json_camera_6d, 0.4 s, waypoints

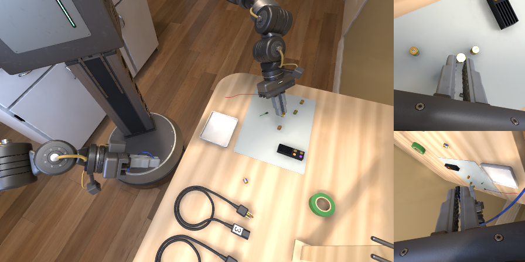R -111 80 521, 88 11 46, -42 -23 88, 5. L 291 -70 693, 35 84 40, -87 45 -18, 11. Camera 636, -8 -50 -86
{"right": {"position": [-0.111, 0.080, 0.521], "rotation": [-0.204, 0.967, 0.153, -0.423, -0.228, 0.877], "gripper": 0.005}, "left": {"position": [0.291, -0.070, 0.693], "rotation": [0.337, 0.289, -0.896, -0.873, 0.452, -0.182], "gripper": 0.011}}

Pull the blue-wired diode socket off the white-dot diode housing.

{"right": {"position": [-0.111, 0.081, 0.521], "rotation": [-0.204, 0.967, 0.153, -0.423, -0.228, 0.877], "gripper": 0.000}, "left": {"position": [0.301, -0.059, 0.723], "rotation": [0.371, 0.275, -0.887, -0.852, 0.481, -0.208], "gripper": 0.000}}
